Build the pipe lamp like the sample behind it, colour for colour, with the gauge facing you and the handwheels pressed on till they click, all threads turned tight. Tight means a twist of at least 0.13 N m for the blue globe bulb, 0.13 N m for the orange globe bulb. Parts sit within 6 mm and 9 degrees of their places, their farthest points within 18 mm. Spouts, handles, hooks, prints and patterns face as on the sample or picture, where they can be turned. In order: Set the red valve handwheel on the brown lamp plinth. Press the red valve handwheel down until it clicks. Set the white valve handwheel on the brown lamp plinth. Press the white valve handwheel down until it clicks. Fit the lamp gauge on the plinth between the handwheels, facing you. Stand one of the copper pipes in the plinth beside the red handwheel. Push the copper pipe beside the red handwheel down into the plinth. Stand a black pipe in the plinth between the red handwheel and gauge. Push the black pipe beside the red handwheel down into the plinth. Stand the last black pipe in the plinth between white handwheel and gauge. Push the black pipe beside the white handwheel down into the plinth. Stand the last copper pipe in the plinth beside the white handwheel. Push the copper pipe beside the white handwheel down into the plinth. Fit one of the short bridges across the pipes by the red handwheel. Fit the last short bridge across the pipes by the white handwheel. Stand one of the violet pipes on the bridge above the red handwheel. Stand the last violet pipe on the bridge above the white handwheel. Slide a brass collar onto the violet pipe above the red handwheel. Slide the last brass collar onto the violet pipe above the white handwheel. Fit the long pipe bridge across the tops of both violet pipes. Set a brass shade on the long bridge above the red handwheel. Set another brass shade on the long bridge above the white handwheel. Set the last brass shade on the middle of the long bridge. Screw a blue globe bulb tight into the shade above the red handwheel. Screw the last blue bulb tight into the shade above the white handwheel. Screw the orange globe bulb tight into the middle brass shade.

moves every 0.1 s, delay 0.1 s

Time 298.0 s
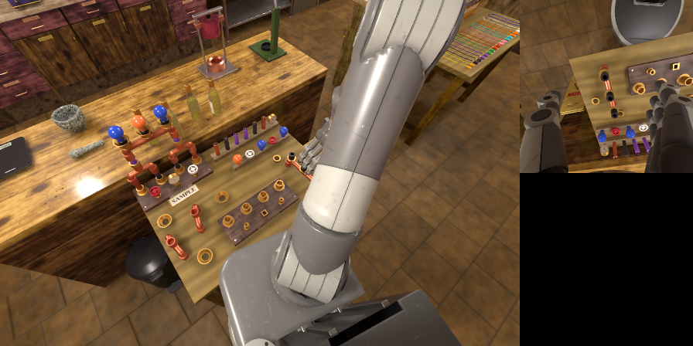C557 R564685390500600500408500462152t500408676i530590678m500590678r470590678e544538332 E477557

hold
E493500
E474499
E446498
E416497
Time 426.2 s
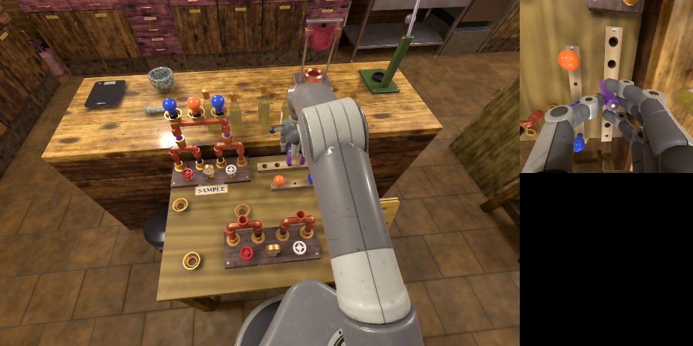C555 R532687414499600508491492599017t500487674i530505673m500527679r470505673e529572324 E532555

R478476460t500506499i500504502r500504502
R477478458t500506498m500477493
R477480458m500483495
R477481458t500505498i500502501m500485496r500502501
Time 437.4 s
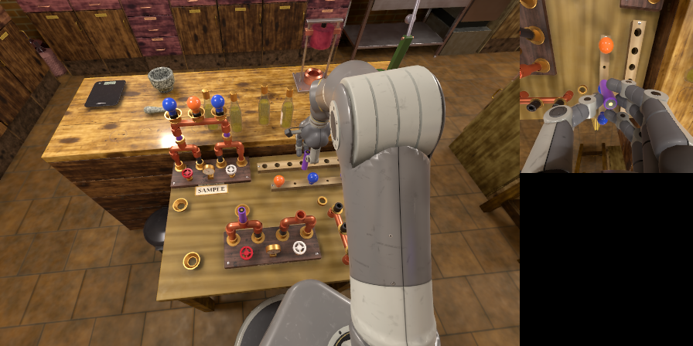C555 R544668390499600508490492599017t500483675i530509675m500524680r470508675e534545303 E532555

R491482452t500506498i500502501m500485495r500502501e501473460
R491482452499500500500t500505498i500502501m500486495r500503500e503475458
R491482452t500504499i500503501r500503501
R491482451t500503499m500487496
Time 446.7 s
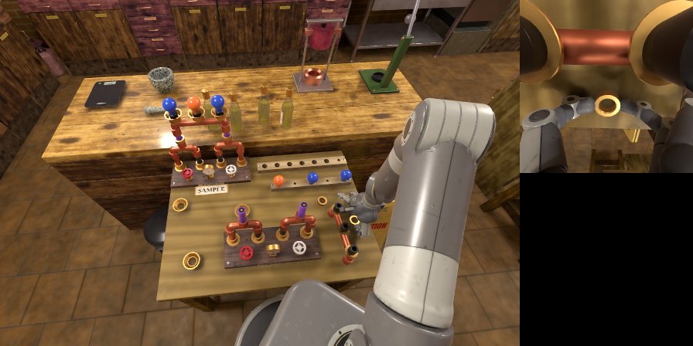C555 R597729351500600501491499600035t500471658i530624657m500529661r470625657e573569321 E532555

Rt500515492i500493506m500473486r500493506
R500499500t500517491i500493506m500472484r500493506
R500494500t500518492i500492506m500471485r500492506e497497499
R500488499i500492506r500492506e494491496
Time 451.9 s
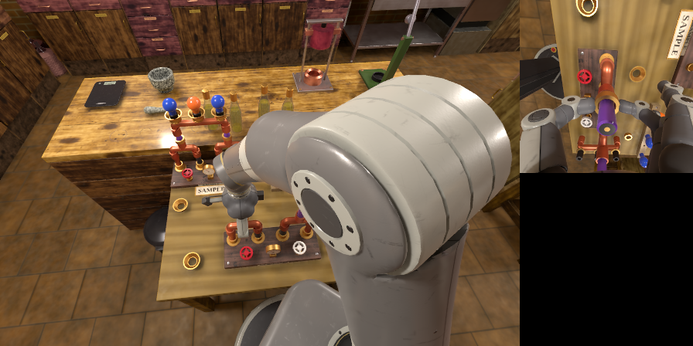C555 R486677333499600500491500600032t500472657i530595676m500527660r470594677e518533277 E532555

R500505499
hold
R501500500
hold
Rt500510496m500482493
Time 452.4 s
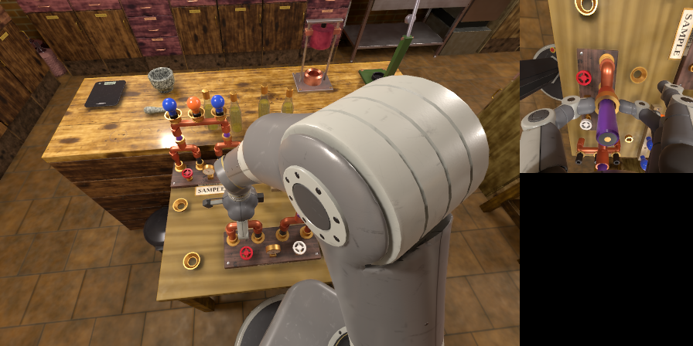C555 R486679333499600500491500600032t500472657i530595676m500527660r470594677e518533278 E532555

Rt500504499m500493498
R500499500t500499500m500500501
R500499500t500498500m500502500
R500498500t500497500m500502500
R500494500t500496499m500503499
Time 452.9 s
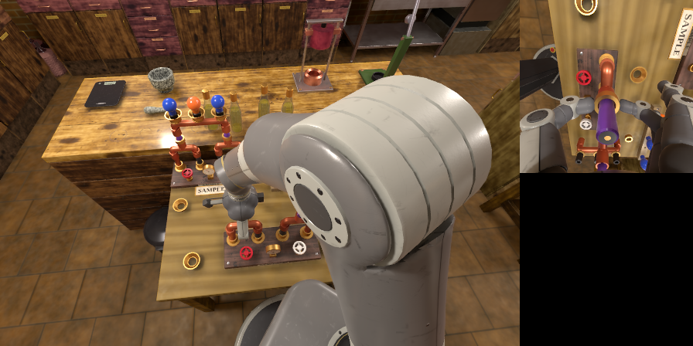C555 R486678333499600500491500600037t500470658i530595676m500530661r470594677e518533278 E532555

R500487500t500493500i500514492m500505499r500515492
R500477500t500495500i500520489r500520489
R501468500500501500500i500520488r500522486
R502462500500504500500i500516489m500501500r500515489
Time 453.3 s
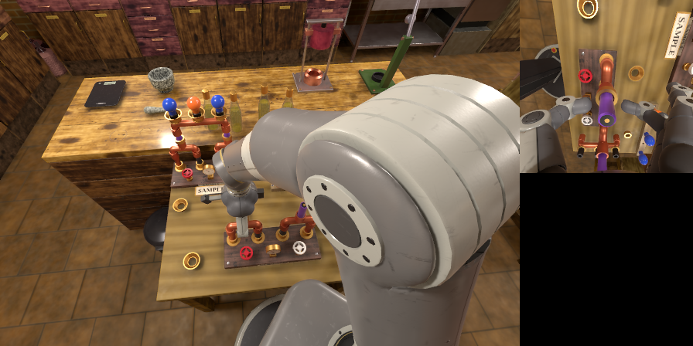C555 R486671333499600501491499600047t500464657i530610668m500534660r470609668e521531274 E532555

R504463502500509499500i500510492r500511491
R518477509500517499500i500507494r500507495
R532493517499524500500r500504497
R540507522499523500500i500504496r500502499
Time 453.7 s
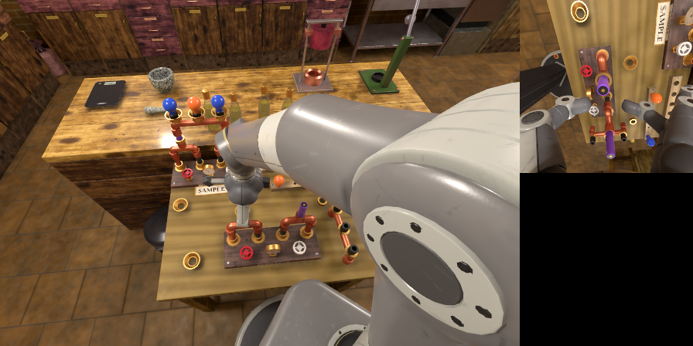C555 R492658336499600501511499599048t500464657i530622660m500535660r470624658e528526267 E532555

R543517523500519500500
R542522521500516500500
R542524521500516499500i500504496e496510521
R542524522500516499500e495511523
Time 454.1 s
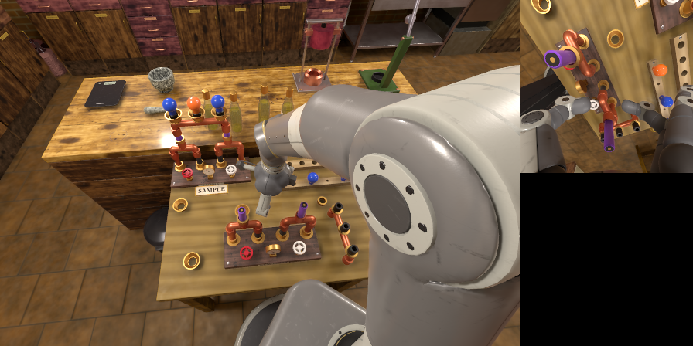C555 R510665345499600500540500592048t500464657i530622660m500535660r470625657e529528274 E532555

R541524521501517500500i500503497
R541524521501518500500
R541524521501518500500
R541525522501518499500
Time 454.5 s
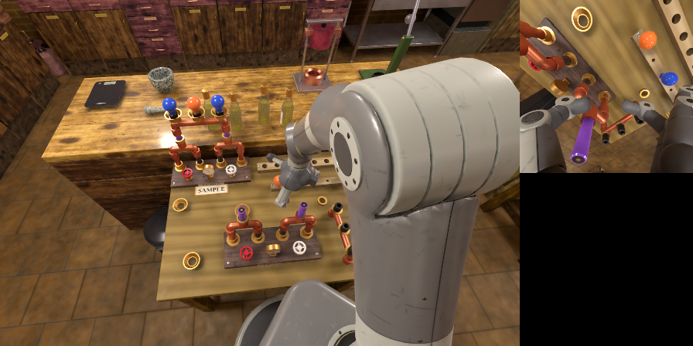C555 R529676355500600500563500578048t500464657i530621660m500535660r470625657e528534286 E532555

R541525521500517499500i500503497
R541525521501517500500
R541525521501516500500
R539528520501516500500i500503497
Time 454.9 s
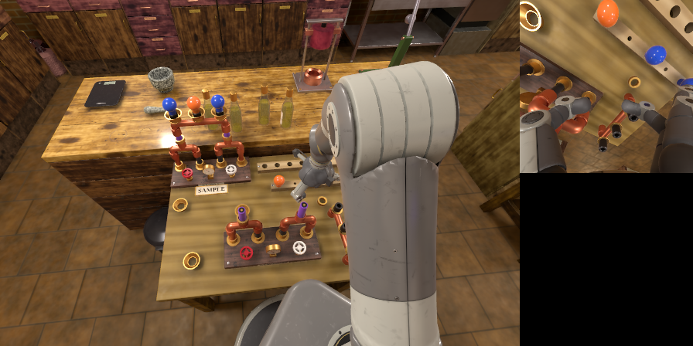C555 R550689365500600500583500556048t500464657i530620661m500535660r470625657e533545303 E532555

R536531519501517500500
R532536517501519499500
R528539515501520499500i500503497
R519538510501519500500
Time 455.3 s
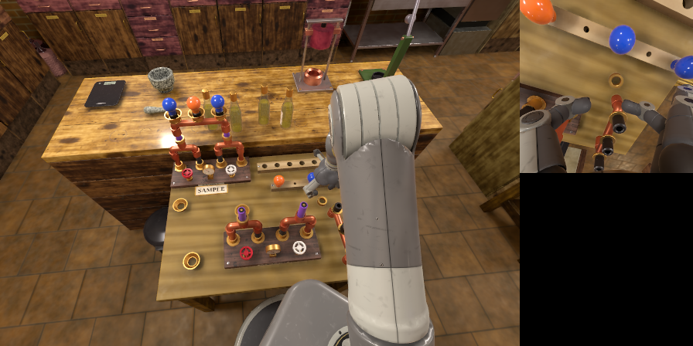C555 R564705373501600500596499529048t500464657i530619662m500535660r470625657e537559317 E532555

R512534506501517500500i500506494
R506525503501512500500i500507494
R501515501501507499500
R499506499i500505496
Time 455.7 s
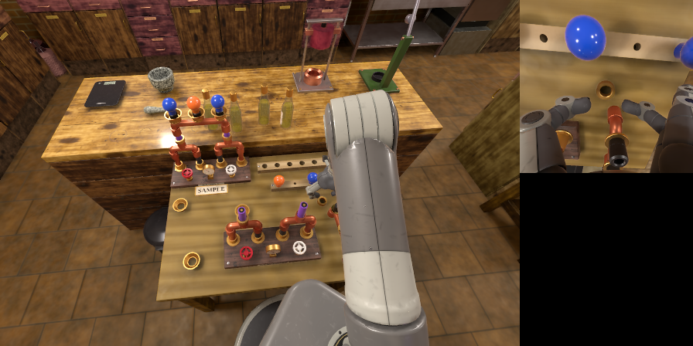C555 R568717375501600500599499510048t500464657i530622659m500535660r470625657e538568323 E532555

R499501499501501500500i500503497
Ri500501499
hold
R500500500
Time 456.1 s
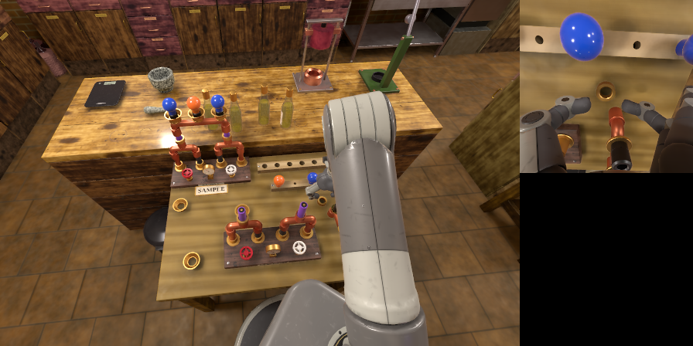C555 R568717374501600500600499509048t500464657i530625657m500535660r470625657e538568324 E532555

R500503500
R500507500
R500514500
R500519500
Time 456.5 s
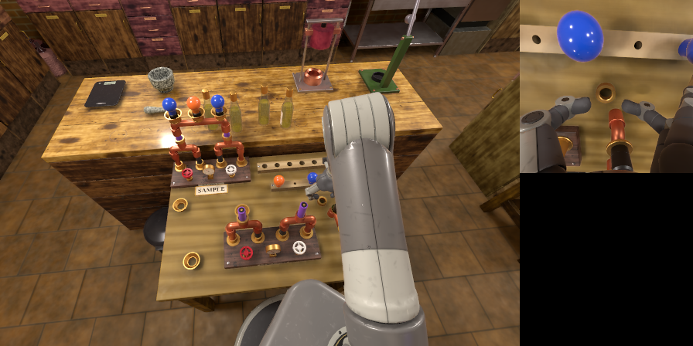C555 R568721375501600500600499509048t500464657i530625657m500535660r470625657e539571325 E532555

R500518500
R500514500500500500500
R500510500
R500508500
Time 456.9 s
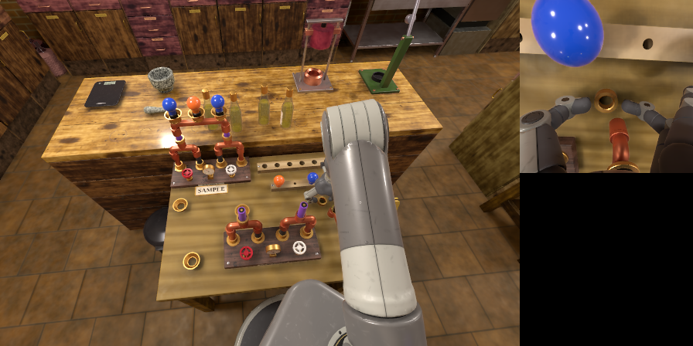C555 R568727375501600500600499509048t500464657i530625657m500535660r470625657e540575327 E532555

hold
hold
hold
R500500499
Rt500503500m500496500
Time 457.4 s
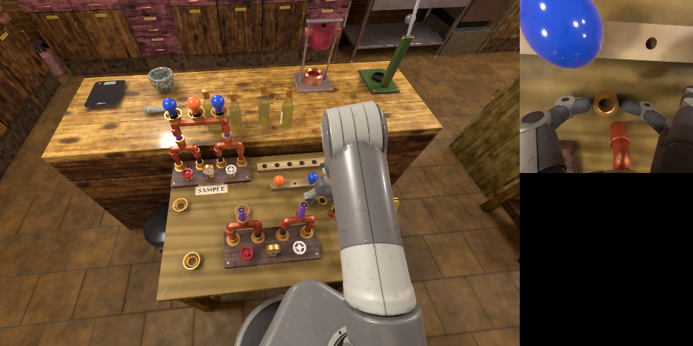C555 R568729375501600500600499509048t500464657i530625657m500535660r470625657e540576328 E532555

Rt500506501m500493501
R500501500t500504500i500498502m500493498r500498502
Rt500504500i500500499m500498500r500500499
R501501499t500502500m500498500
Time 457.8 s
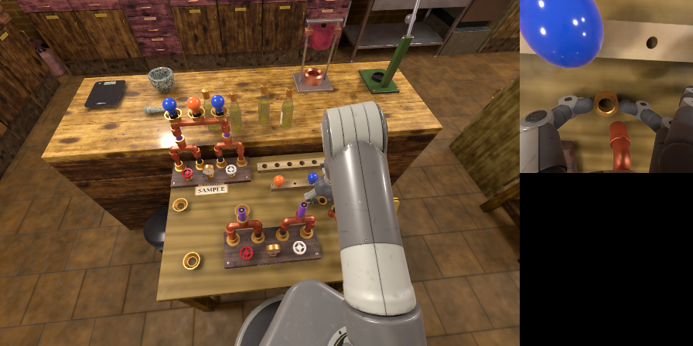C555 R568729374501600500600499509038t500468658i530624657m500529659r470624657e541576328 E532555

Rt500509497i500498502m500487496r500498502
Rt500515493i500497503m500476488r500497503
Rt500518491i500494505m500471484r500494505
Ri500492506m500472485r500492507
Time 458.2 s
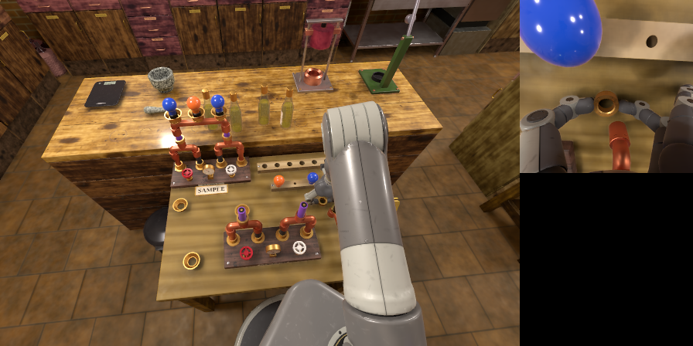C555 R568729374501600500600499509033t500470657i530619662m500527659r470619662e541576328 E532555

R499495500t500518492i500491507r500491507
R499489500500499500500i500492506r500492506
R500479500500496500500i500493505m500472485r500493505
R501468500499492500500
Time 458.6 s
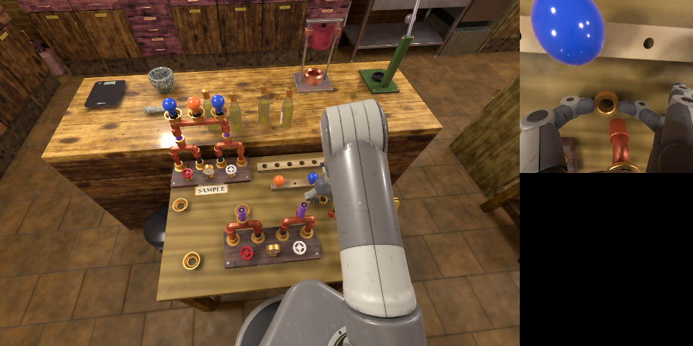C555 R568724374502600500599498512033t500470657i530610669m500527659r470610669e540572326 E532555

R501457500499487500500
R500452499500483501500
R498450499500481501500
R498449497499481500500
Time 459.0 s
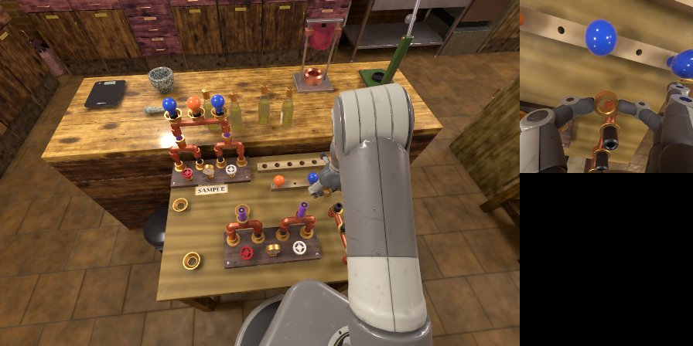C555 R568706374501600501595499532033t500470657i530608670m500527659r470608670e540562319 E532555

R495450495499481500500e496469473
R492451492499480500500e497470471
R489452488499479500500
R487454484499478500500
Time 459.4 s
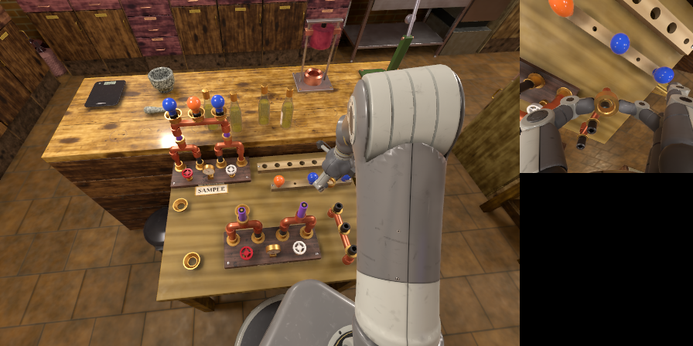C555 R565684371501600501581499559033t500470657i530608670m500527659r470608670e540547307 E532555

R482458480499477500500
R477462476499476500500
R474467472499477500500
R472472469499478500500
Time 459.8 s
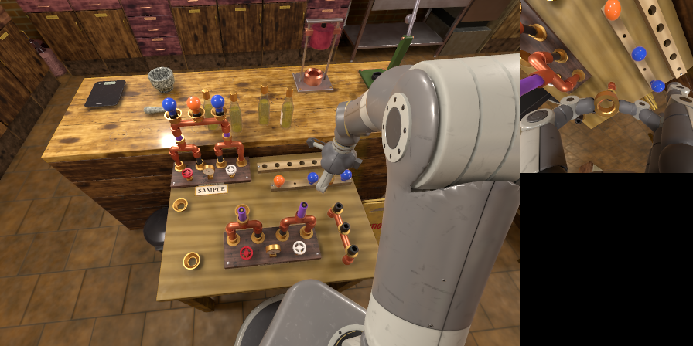C555 R555664360501600502551498586033t500470657i530608670m500527659r470608670e541531285 E532555

R470475468499480500500
R469478467499482500500
R468482465499481500500
R470488466499479500500
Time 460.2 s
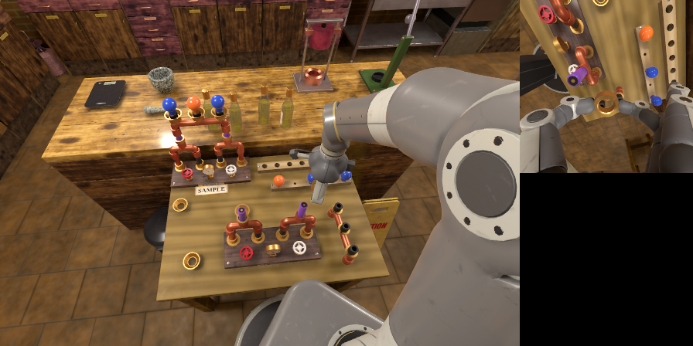C555 R543655347501600502526498596033t500470657i530608670m500527659r470608670e542525271 E532555

R477498475499479500500
R485507485499480500500
R492510493499486501500
R497509497499492501500
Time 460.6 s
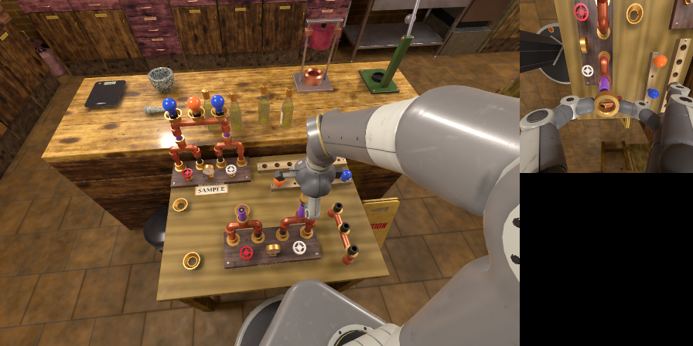C555 R534656337500600501494499600033t500470657i530608670m500527659r470608670e543523261 E532555

R500505499499496500500
hold
hold
hold
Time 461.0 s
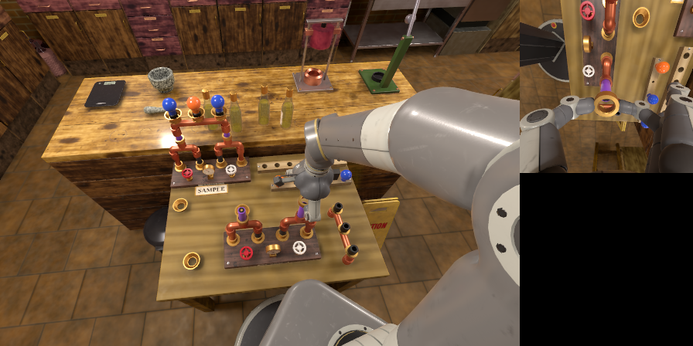C555 R534657337500600501490499600033t500470657i530608670m500527659r470608670e542523263 E532555

R500504500500501501500
R500509500
R501511500500500501500
R501510499
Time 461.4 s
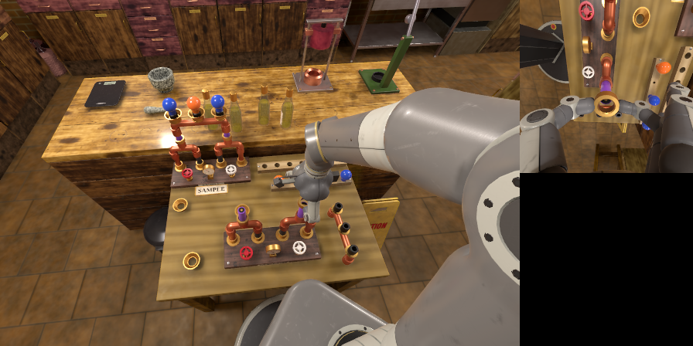C555 R533660337499600500491500600033t500471657i530608670m500527659r470608670e542523264 E532555

R500510499
R500512500
R500519500
R500525499
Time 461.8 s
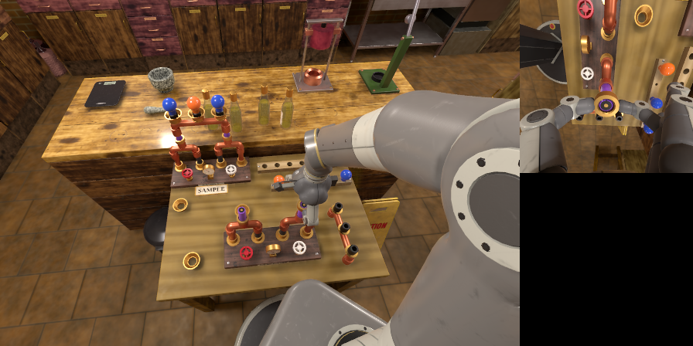C555 R534667337499600500491500600033t500471657i530608670m500527659r470608670e540525270 E532555

R500526500
R500523500
R500517499
R500511499
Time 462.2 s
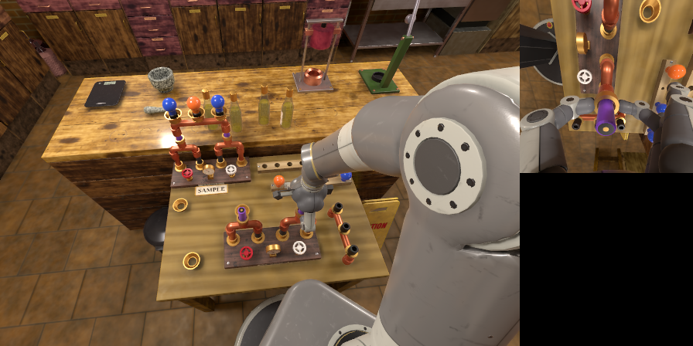C555 R534677337499600500491500600033t500471657i530608670m500527659r470608670e538528278 E532555

hold
hold
hold
R500500500t500514494i500499500m500476489r500499500
Rt500508503i500497502m500482498r500497502
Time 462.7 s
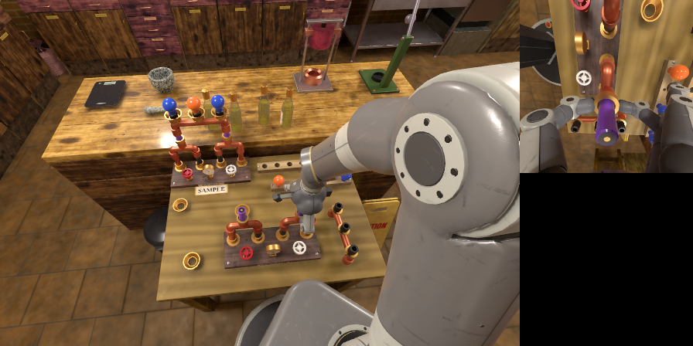C555 R533679337499600501491499600033t500470657i530608670m500527659r470608670e538529279 E532555

Rt500486518i500492504m500511517r500492504
Rt500456522i500487506m500542522r500487506
Rt500445514i500488505m500557514r500488505
Ri500491503m500544503r500491503
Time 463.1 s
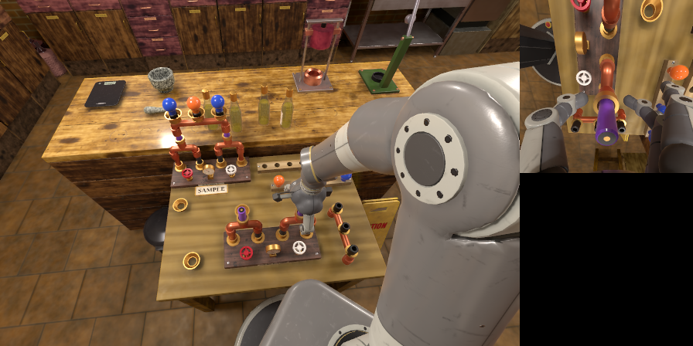C555 R533679337499600501491499600084t500445678i530597676m500553680r470597676e538529279 E532555

hold
Rt500489497i500498501m500510498r500498501
Rt500493498m500508498
R501499500t500500498i500495500m500498499r500495500
